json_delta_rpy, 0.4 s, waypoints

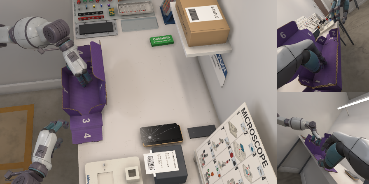R 691 -155 53, 38 66 -65, 28 59 76, 41, tips 21 28 153, 30 88 155, 6 89 155. L 796 100 22, 24 -12 -96, -44 87 -22, 0, tips 13 -52 149, 30 -55 152, 9 -55 85. Base. Camera 893 -789 1132, 9 59 -81, 99 -15 0

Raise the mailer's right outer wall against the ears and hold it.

{"right": {"position": {"x": -2.3, "y": 1.7, "z": -14.8}, "rotation": {"roll": -3.8, "pitch": -7.4, "yaw": 3.2}, "thumb": {"thumb_x": 0.1, "thumb_y": -0.3, "thumb_z": 0.0}, "index": {"index_x": 0.0, "index_y": 0.1, "index_z": 0.0}, "middle": {"middle_x": 0.0, "middle_y": -0.1, "middle_z": -0.1}}, "left": {"position": {"x": 0.3, "y": -0.2, "z": -7.5}, "rotation": {"roll": 0.3, "pitch": 0.1, "yaw": 0.0}, "thumb": {"thumb_x": 2.0, "thumb_y": 1.9, "thumb_z": 0.9}, "index": {"index_x": 1.2, "index_y": -8.6, "index_z": 2.9}, "middle": {"middle_x": 0.0, "middle_y": 0.2, "middle_z": 0.3}}}
